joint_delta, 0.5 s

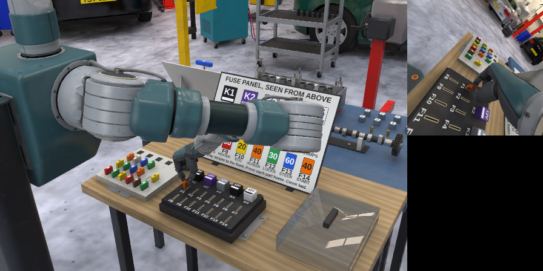R joints 72 43 -105 106 90 -33 -35, 419 -11 924, 1 2 -100, 1 100 2, 0, tips 16 38 124, 16 55 126, 7 45 64, -10 43 57, -22 41 52. Torso joints 833. Base. Camera -364 -674 1610, 70 53 -47, 59 -81 -4

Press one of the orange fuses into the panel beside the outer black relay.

R482495498482500508483500t505535482i507465479m500500500r500500499l501501499 B500500500
